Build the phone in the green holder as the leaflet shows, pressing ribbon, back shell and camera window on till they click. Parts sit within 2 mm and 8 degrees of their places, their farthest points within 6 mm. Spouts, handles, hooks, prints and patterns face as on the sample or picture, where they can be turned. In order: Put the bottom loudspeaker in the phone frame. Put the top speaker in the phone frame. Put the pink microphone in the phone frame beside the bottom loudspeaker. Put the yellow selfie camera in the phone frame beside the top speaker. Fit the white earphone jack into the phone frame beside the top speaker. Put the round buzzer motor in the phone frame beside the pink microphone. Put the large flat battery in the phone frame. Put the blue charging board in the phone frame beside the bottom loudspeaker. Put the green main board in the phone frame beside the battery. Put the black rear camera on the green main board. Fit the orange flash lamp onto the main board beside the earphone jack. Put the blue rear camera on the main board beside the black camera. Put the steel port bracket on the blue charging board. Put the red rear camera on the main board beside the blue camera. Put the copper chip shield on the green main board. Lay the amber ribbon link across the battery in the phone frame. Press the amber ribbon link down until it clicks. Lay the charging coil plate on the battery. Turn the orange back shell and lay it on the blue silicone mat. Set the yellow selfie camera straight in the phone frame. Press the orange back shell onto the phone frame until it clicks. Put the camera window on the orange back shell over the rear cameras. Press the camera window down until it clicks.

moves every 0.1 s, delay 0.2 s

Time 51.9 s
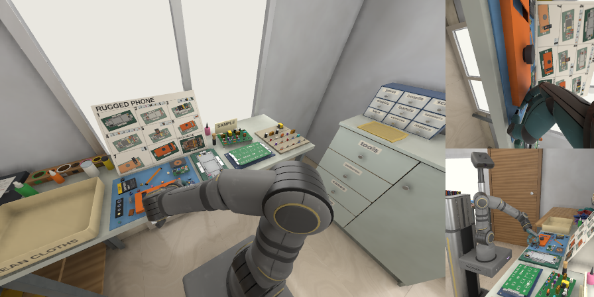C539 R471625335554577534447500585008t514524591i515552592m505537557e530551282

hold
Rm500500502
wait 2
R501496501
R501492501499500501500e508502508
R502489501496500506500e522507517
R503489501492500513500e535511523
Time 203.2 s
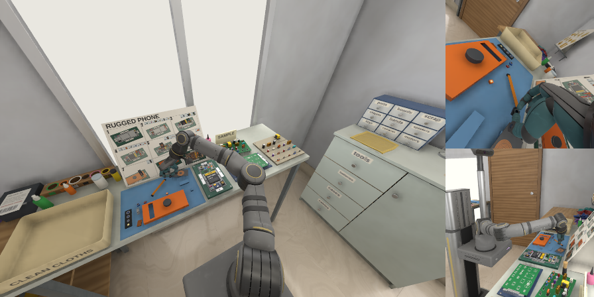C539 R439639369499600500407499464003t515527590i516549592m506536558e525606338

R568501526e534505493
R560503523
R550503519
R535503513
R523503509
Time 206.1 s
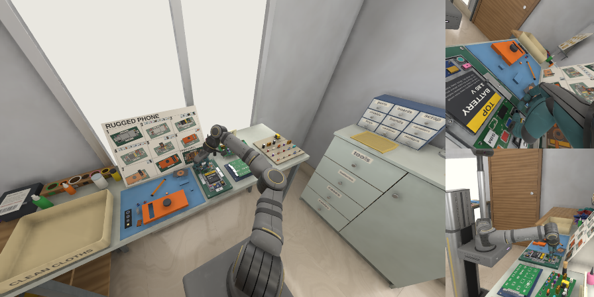C540 R474643379499600500409499459003t515527590i516549592m506536558e546612333

Rt501501499i500499499
Rt500501500i500499500
Rt500499500i500501500
Rt500498500i500502500
Rt500497500i500503500
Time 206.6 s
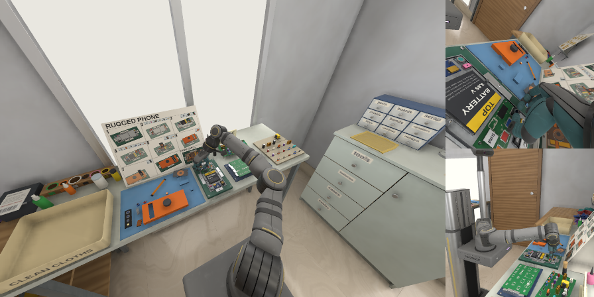C540 R474643379499600500409500459004t515526590i516549592m506536558e546612333

Rt500498500i500504500m500500502
Rt500501500i499503500m500500503
Rt500501500m500500504
hold
hold
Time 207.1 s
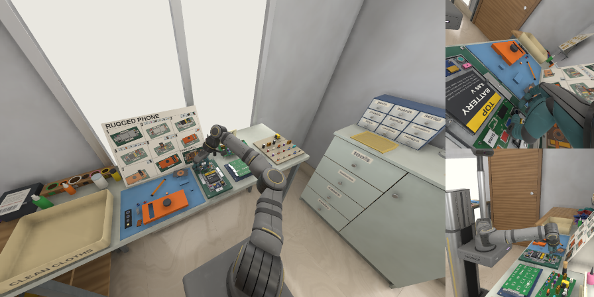C540 R474643379499600500409500459007t515525590i515553592m506536560e546612333

R500496500
R499493499
R495491495500501500500m500500501
R489491489
R479493479500503499500e501498500
R469495470500504499500
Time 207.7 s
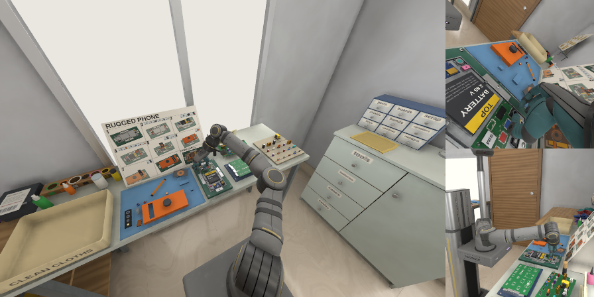C540 R474642379500600500409499459007t515525590i515553592m506536562e545611333

R461497463500505500500
R458498460500506500500
R457499459500506500500
R457501458500506500500e494494501
R457502458500506501500e490496503
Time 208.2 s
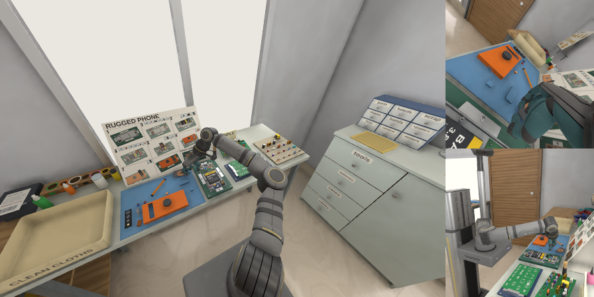C540 R463640368500600500407501464007t515525590i515553592m506536562e546609333

R458504458500506501500
R461505462500506501500
R466507466500505500500
R475508475500505500500
R484508484
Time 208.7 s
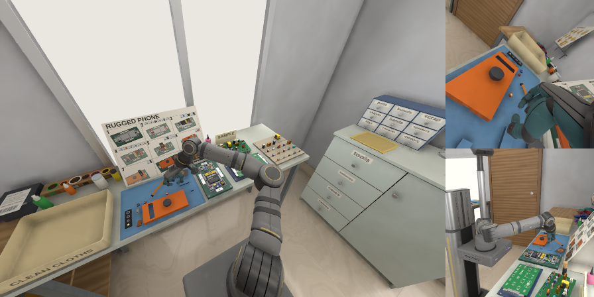C540 R445641351501600500404501473007t515525590i515553592m506536562e541606334

R492506492500503501500
hold
R499501499
hold
hold
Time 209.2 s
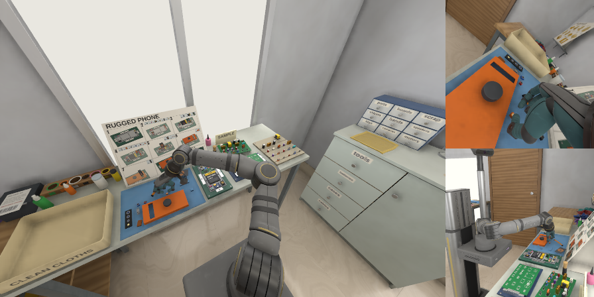C540 R439644345500600501403500477007t515525590i515553592m506536562e539604334

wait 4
R500504501t500501500i500498499
R500508501499499500500t500502499i500497498m500500498
R500510501t500501500i500499499m500501500
R500509501t500502499i500498499m500500499
Rt500501500m500500498
hold
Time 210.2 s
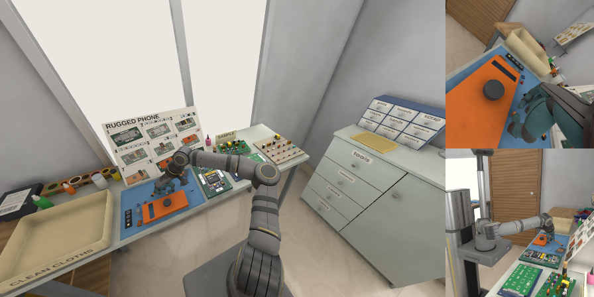C540 R439646345500600500403500476005t515526590i515551591m506536561e539605334

Rt500500501i500501501m499500501
hold
Rm500500502
hold
Rt499505500i500495500
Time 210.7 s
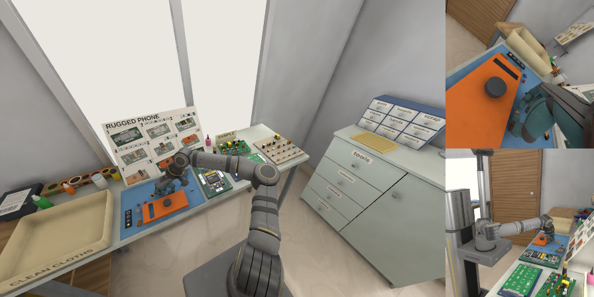C540 R439647345500600500403500476004t515527590i515552591m505536562e539606334

hold
Rt500505500
Ri501495500
Rt500499499i500499499
Rt501500498i501498498m500500499
Ri500498498m500500498
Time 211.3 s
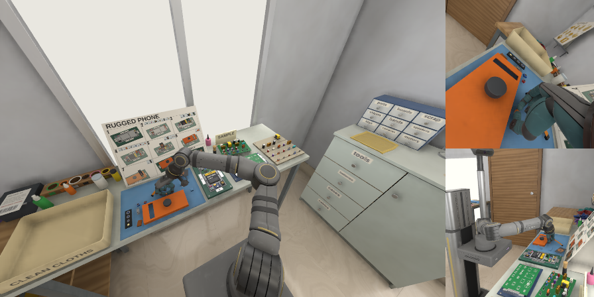C540 R439647345500600500403500476000t514531591i515547592m506536562e539606334

Rt500503499i500497499m500500497
Ri500498500
Rm500500498
hold
Rm500501498
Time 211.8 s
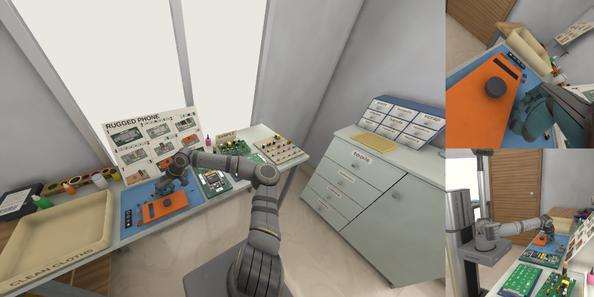C540 R439647345500600500403500476000t514530590i515547592m506536559e539606334

hold
R501497501500499500500
R503494503
R511489509500497500500
R521485517500496500500e510504498
R535483529500494500500e517507496
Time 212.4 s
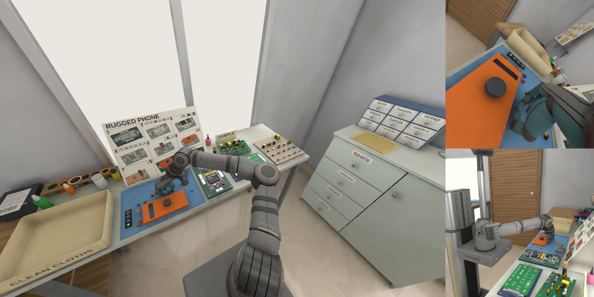C540 R439647345500600500403500475000t514530590i515547592m506537557e539606334

R546485539500494500500e520509495
R554488545500494500500e520509495
R557491547500494500500e518508495
R559494548500494500500e514506496
R559496548500494499500e509505497
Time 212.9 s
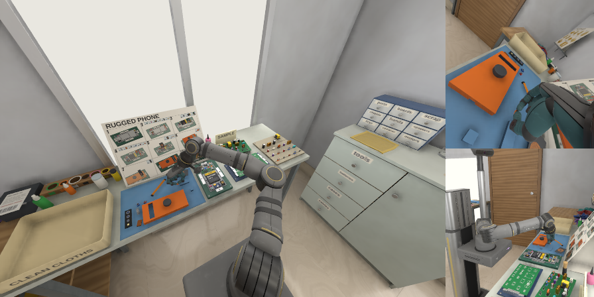C540 R454641358500600500405500468000t514530590i515547592m506537557e547609333

R559498548500494499500e504504499
R557500547500494499500e499504501
R550503542500494500500
R541505534500494500500
R529506523500495499500
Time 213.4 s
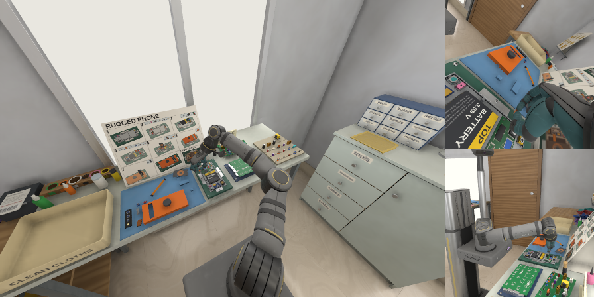C540 R475639375500600500408500461000t514530590i515547592m506537557e549610332

R518506514501496499500
R509504507
hold
hold
hold
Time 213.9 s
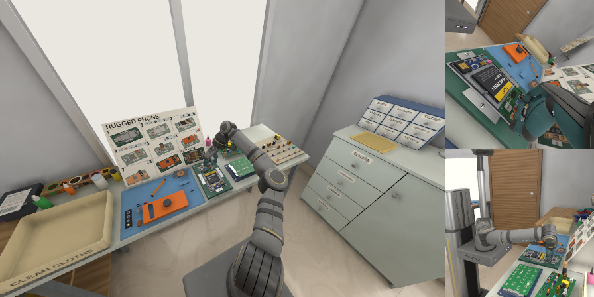C539 R484640386500600500410500456000t514530590i515547592m506537557e544609335

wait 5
R499501500
R499503501499501500500
R499504501
R500504501
R500503500500501500500
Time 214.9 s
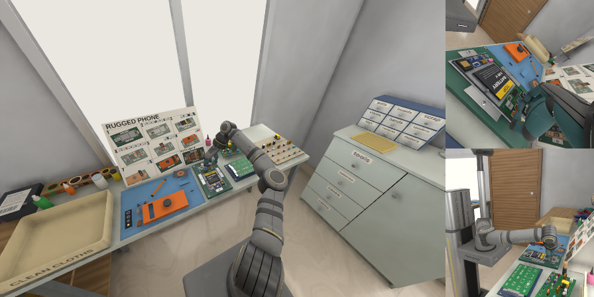C540 R487643385500600500410500456000t514530590i515547592m506537557e546612333

hold
hold
hold
Rt501502500
Rt500501500i500499500
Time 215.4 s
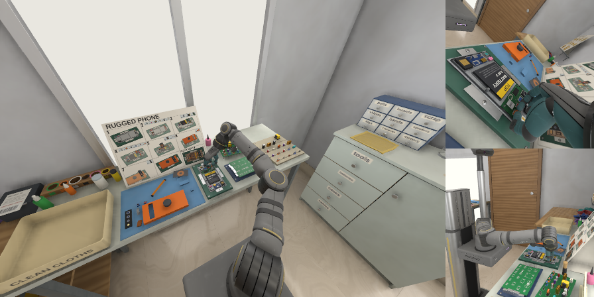C540 R487644385500600500410500457000t514530590i515547592m506537557e547612333

Rt500499500i500501500
Rt500498500i500502500
Rt500497500i500503500
Rt500497500i499505500m500500502
Rm500499504
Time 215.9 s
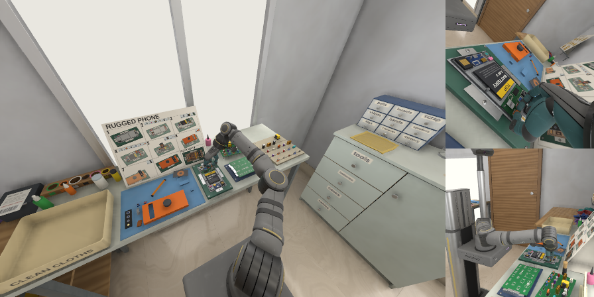C540 R487644385500600500410500457001t514529591i515548592m506537557e547612333

hold
Rm500500503
hold
Rt501500500
Rm500500501
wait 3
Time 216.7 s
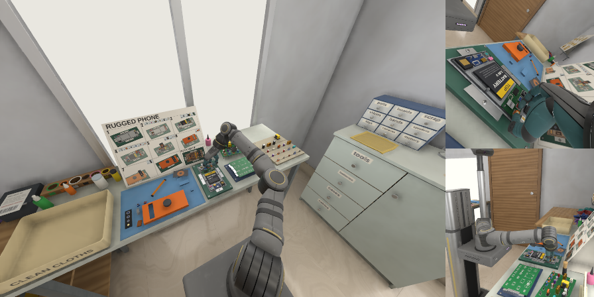C540 R487644385500600500410500457005t515527591i515553592m506537562e547612333

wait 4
R500500500505501504500
R500499499511501508500
R501499499516502511500
R501498498517502511500e533514484
R500499499512502508500
R500500499507501505500
hold
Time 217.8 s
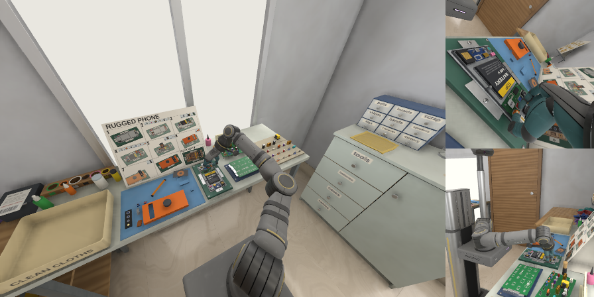C540 R486644385491599513409498458005t515527591i515553592m506537562e555614329

hold
hold
hold
Rt500504500i501494500
hold
Rt500504500
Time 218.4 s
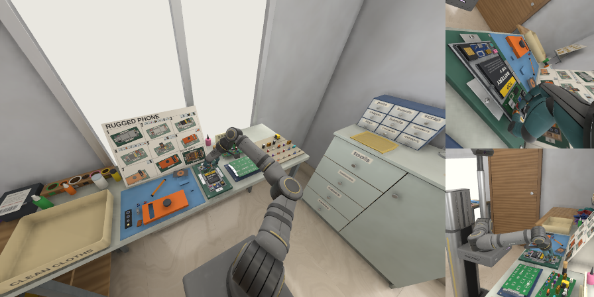C540 R486643385487597519409496459005t515527591i515553592m506537562e558616328

Rt500503500i501494499
Rt499500500
Rt500500498i500497498m500500499
Rt500501498m500500498
Rt501504498i500497498m500500497
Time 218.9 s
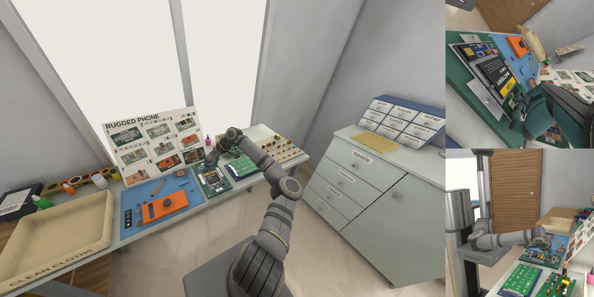C540 R486643385487597519409496458000t514530591i516546593m506537562e558616328

hold
Rm500500497
hold
hold
hold
